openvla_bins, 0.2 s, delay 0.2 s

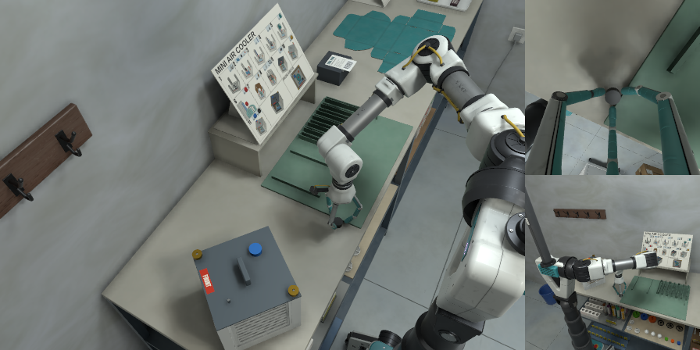R 245 149 1399, 7 63 77, 51 -69 51, 38, tips 0 -23 200, 22 13 200, -23 14 199. Base. Camera 1217, -7 -63 -78

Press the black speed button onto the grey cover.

128 128 128 128 128 128 38 128 127 128 127 127 128 130 127 128 128 128 128
